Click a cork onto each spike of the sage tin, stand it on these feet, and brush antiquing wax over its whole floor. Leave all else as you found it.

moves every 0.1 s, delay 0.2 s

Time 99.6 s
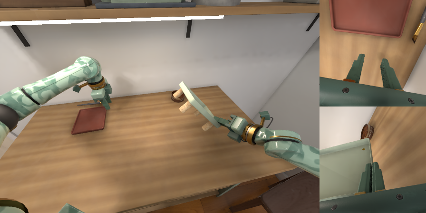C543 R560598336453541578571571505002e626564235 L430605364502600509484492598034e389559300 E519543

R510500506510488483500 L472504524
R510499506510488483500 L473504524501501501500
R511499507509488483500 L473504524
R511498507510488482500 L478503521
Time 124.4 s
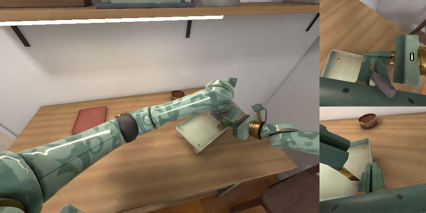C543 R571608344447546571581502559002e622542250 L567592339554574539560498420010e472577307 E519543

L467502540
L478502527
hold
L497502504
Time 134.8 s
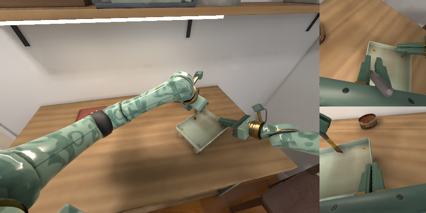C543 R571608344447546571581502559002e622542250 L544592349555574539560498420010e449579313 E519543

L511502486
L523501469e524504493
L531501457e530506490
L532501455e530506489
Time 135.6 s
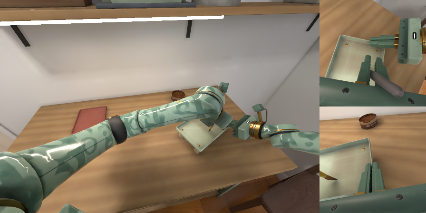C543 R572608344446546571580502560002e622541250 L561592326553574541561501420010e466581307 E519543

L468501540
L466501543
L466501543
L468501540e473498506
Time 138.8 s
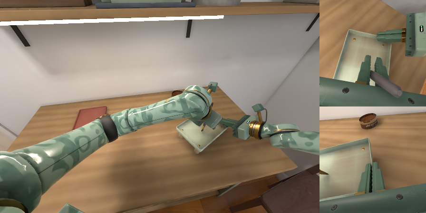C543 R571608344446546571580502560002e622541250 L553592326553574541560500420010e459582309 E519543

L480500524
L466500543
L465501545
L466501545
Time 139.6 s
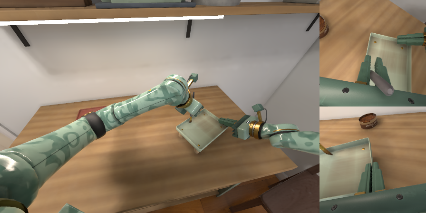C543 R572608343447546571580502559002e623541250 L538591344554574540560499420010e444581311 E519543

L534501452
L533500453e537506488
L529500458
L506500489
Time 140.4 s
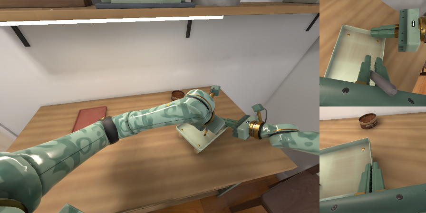C543 R572608344447546571581502559002e622542250 L549592327554574539560499420010e456583309 E519543

L469501540
L491501508
L516501475
L532501455
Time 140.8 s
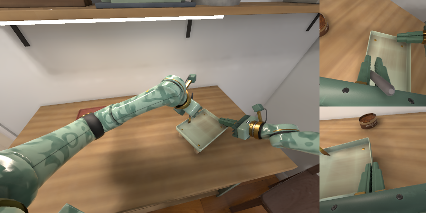C543 R572608344447546571581502559002e622542250 L536591344554574539560499420010e442581311 E519543

L535501452
L533501453e538507488
L528501459
L507501488
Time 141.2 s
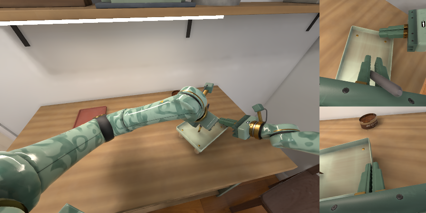C543 R572608344446546571580502560002e622541250 L549592325553574541561501420010e456583309 E519543

L482501521
L467501542
L464502546
L465502546e464497505
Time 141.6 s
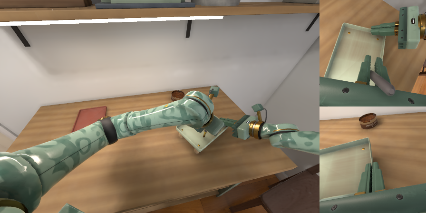C543 R572608344447546571580502559002e622541250 L546592328554574539560499420010e451582310 E519543

L468502540
L491502511
L516502478
L531502456
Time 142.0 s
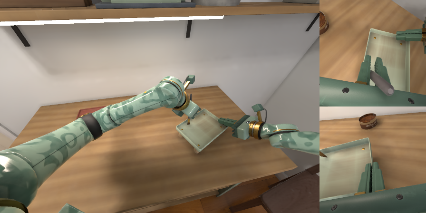C543 R571608344447546571581502559002e622542250 L535592342554574539560498420010e440581311 E519543

L534502451
L533501452e538508489
L530501457
L508501486
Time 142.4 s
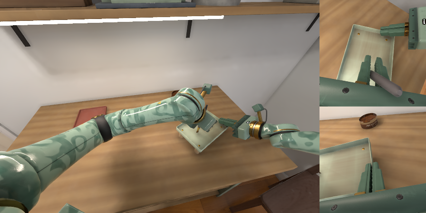C543 R572608344446546571580502560002e622541250 L546592326553574542561502420010e451582310 E519543

L484502519
L469502539
L466502544
L467502544e467496505
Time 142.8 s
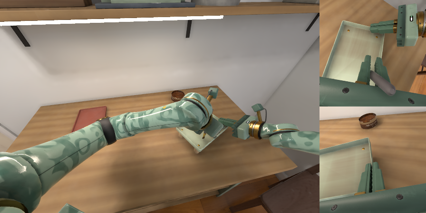C543 R571608344447546571581502559002e622541250 L547592324554574539560499420010e454583309 E519543

L469502541e473496503
L479502527
hold
hold
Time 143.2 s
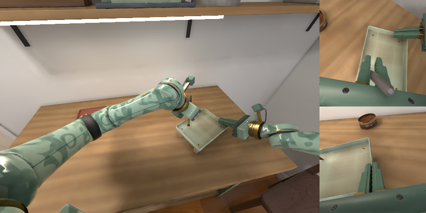C543 R571608344447546571581502559002e622542250 L534592340555574539560498420010e440582311 E519543

hold
L512501485
L524499468
L532499456
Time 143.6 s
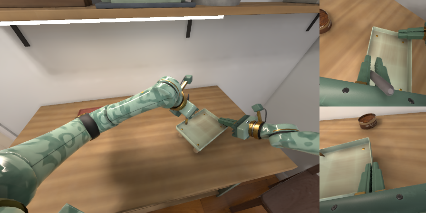C543 R571608344447546571581502559002e622542250 L533592341554574540560499420010e438581311 E519543

L532499455
L529499457e536506490
L525499463
L504499491
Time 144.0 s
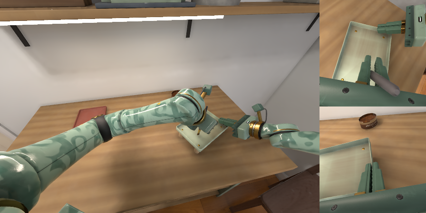C543 R571608344447546571580502559002e622541250 L547592321553575540560500420009e454583309 E519543

L481500522
L468500539
L467500541
L468500540e465497504
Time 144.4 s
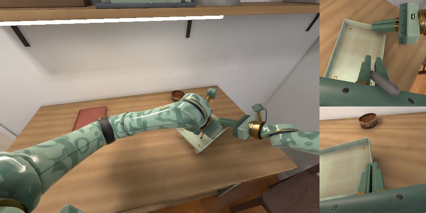C543 R572608344447546571581502559002e622541250 L543592326554574540560499420009e449583310 E519543

L470500537e470498502
L480500524
hold
hold
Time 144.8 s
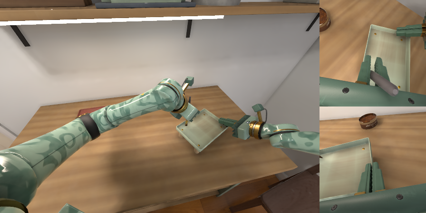C543 R571608344447546571581502559002e622541250 L532591339554574540560500420010e439581311 E519543

hold
hold
hold
L501500499
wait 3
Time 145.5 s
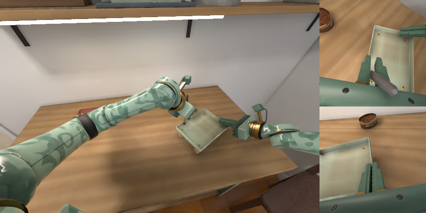C543 R571608344447546571581502559002e622541250 L531591340553574540560500420010e437581311 E519543

L513500483
L527500467
L536499461
L538499463e541504493
L538499465e543504490
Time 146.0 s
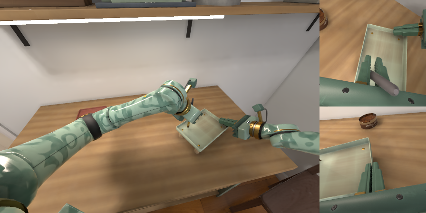C543 R572608344447546571580502559002e622541250 L537591333553574540560500420010e442582311 E519543

L534500470
L510500496
L483500524
L466500538
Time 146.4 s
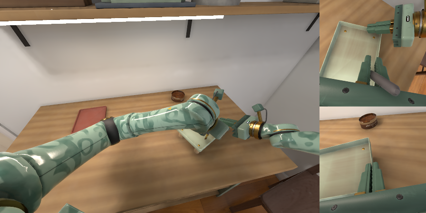C543 R571608344446546571580502559002e622541250 L553592319553575540560500420010e459583308 E519543

L462500537
L461500535e460498504
L463500533e464498501
L476500521
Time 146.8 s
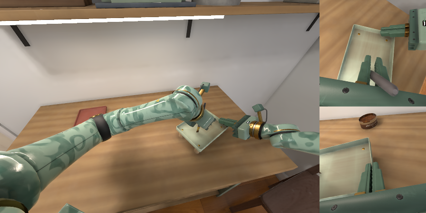C543 R571608344447546571581502559002e622541250 L542591331554574540560499420010e447582311 E519543

hold
hold
hold
L512500483
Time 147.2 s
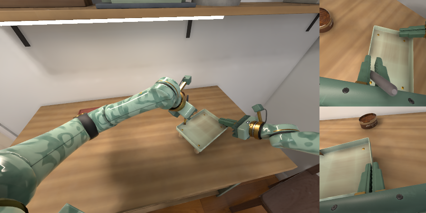C543 R572609344447546571580502559002e622542250 L532592340553574540560500420010e437581311 E519543

L525500466
L535500461
L538500463
L539500464e543504491
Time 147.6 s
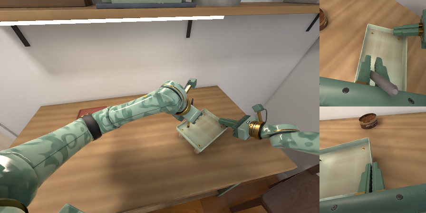C543 R571609344446546571580502559002e622542250 L538592331553574540560500420010e446582311 E519543

L534500470
L511500496
L484500524
L466500538
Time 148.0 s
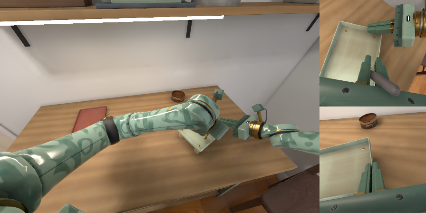C543 R571608344446546571580502560002e622541250 L552592319553575541560501420009e459583308 E519543

L461500538
L461500536e460499504
L463501533
L476500520
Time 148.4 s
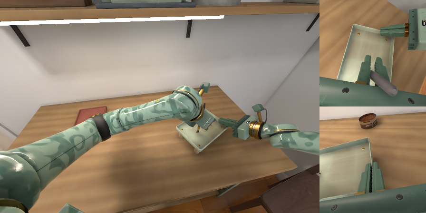C543 R571608344447546571581502559002e622542250 L542592331554574540560499420010e447581311 E519543

L491500508
hold
hold
L513502483
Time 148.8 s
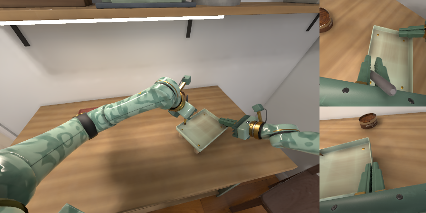C543 R571608344447546571581502559002e622542250 L531592340553574540560500420010e437581312 E519543

L526503467
L534503458
L536503458e539508492
L536503459e541508489
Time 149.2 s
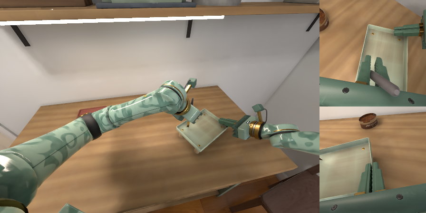C543 R572608344446546571580502560002e622541250 L538592332553574542561502420010e446582311 E519543

L532502464
L511502494
L487503526
L472503546
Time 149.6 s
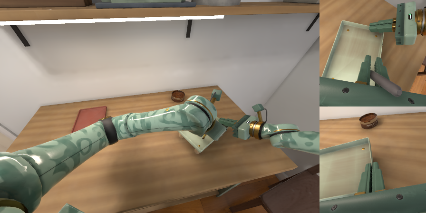C543 R571608344446546571580502560002e622541250 L550592319552574542561502420010e458583308 E519543

L469503550
L470503550
L473503544e477496503
L494503513
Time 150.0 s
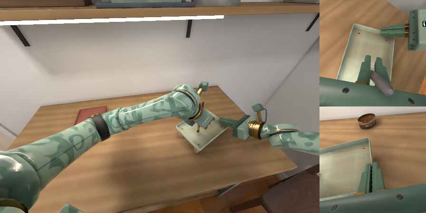C543 R572608344447546572581502558002e622542250 L541592335555574539560498420010e443580312 E519543

L517503478
L531503456
L533503449
L532503449
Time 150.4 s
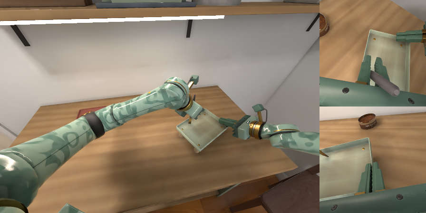C543 R572608344447546571581502559002e623542249 L539591339553574542561502420010e445580312 E519543

L527503455e532508488
L505503484
L481503516
L466503536
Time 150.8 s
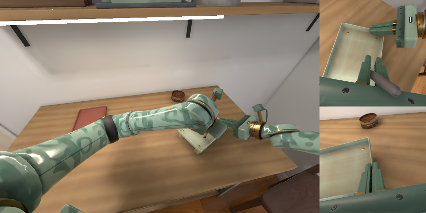C543 R572608343446546570580502560002e622541250 L551592320552574542561502421009e458582309 E519543

L463503541
L464503540e463497504
L466503538e468498501
R500500500 L478503525501499501500
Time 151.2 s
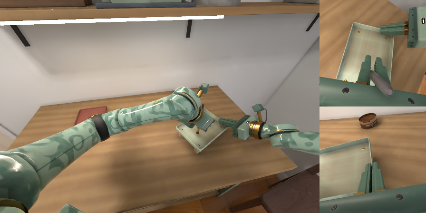C543 R571608344447546571581502559002e622542250 L539592332555574539560498420009e442581311 E519543

L491503511
hold
hold
L503503480
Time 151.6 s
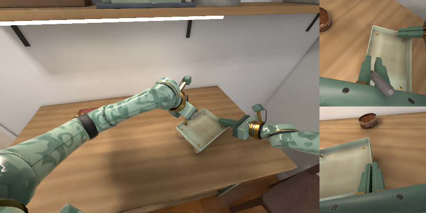C543 R571608344447546571581502559002e622542250 L532592340555574540560498420009e437581311 E519543

L509503458
L520503447
L528503451
L532503454
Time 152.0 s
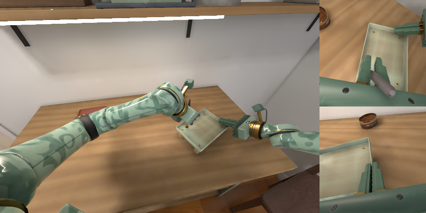C543 R572608344446546571580502560002e622541250 L533592332554574542561501421009e439582311 E519543

L528502460e536507490
L506502490
L483503522
L468503542
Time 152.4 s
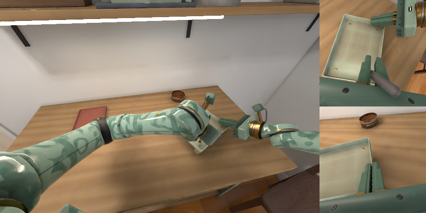C543 R571608344446546570580502560002e622541251 L544592315553574542561501421009e454584309 E519543

L465503546
L465503546e461495502
L469503541e469496500
L492503510e496499500
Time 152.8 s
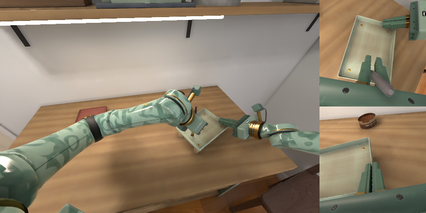C543 R572608344448547571581502558002e622542250 L535592327555574539560498420009e440582311 E519543

L517502477e522503500
L532502456e537507498
L535503452e541508495
L535503452e542507492
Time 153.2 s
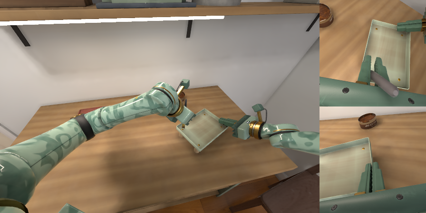C543 R572609344446546571580502560002e622541250 L531592332553574542561501421009e436582311 E519543

L531503457
L509503487
L483503520
L468503541
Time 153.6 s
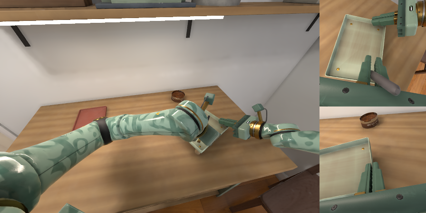C543 R571609343446547570580502560002e622540251 L544592315552574542561502421009e453584309 E519543

L465503546e459496504
L465503546e462496502
L470502541e468495500
L492502511e494498500
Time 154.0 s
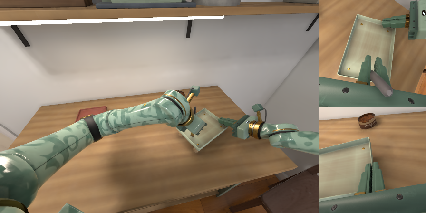C543 R572608344448547571581502558002e622542250 L534592327554574539560498420009e440582310 E519543

L517502477e521504500
L532502456e537507498
L536503452e541508495
L535503452e542507492
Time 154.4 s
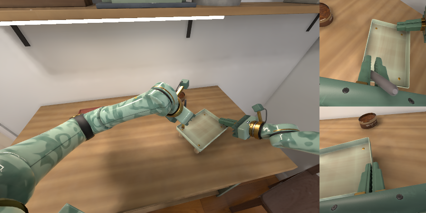C543 R572608343446546570580502560002e622540251 L532591330553574542561502421009e440582311 E519543

L530502457e538506491
L509503487e508503497
L484503521e475500504
L467503542e458497506
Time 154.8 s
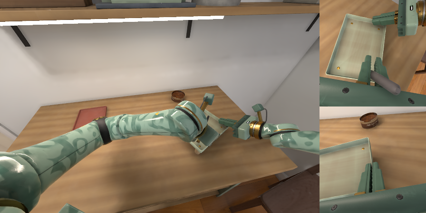C543 R571609344446546570580502560002e621541251 L544592313553574542561502421008e452584309 E519543

L464503546e458494505
L465503546e461493503
L470503541e469494501
L491502511
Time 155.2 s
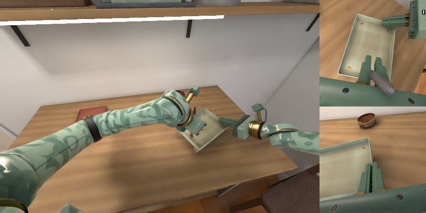C543 R572608344448547572581502558002e622542250 L532592329555574539560497420009e435582311 E519543

L516502478
L532502457
L536503452
L535503452e543509492
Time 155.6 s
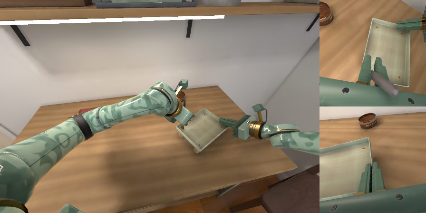C543 R572608343446546571580502560002e622541250 L530591331553574541561501420008e435581311 E519543

L530502457e539508490
L509502485
L485502519
L470502539
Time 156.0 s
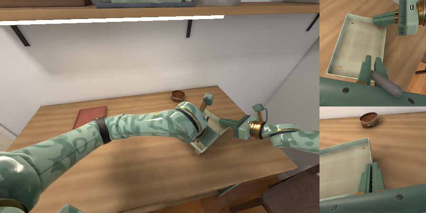C543 R571608343446547570580502561002e621540251 L544592313553574542561502421008e452584309 E519543

L467502543
L468502543e462496501
L470502541e468496499
L480502527
